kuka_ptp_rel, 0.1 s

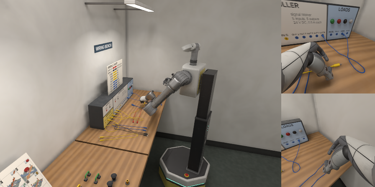R joints -20 59 -5 136 22 -52 92, 482 -397 184, 35 49 -80, 82 -58 0, 12, tips 16 31 123, 18 71 124, 7 47 80, -11 43 71. L joints 33 26 -70 100 -6 -57 116, 585 -54 44, 14 -58 -80, -97 -22 0, 12, tips 16 -31 122, 18 -71 124, 7 -47 80, -11 -43 71. Torso joints 804. Base. Camera -338 1660 932, 46 -81 -37, -86 -50 2

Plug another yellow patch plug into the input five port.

R: GRIP(12.3)
L: PTP_REL {A1 -0.10, A2 -0.04, A3 0.00, A4 -0.16, A5 -0.11, A6 0.15, A7 0.02}
L: GRIP(11.6)
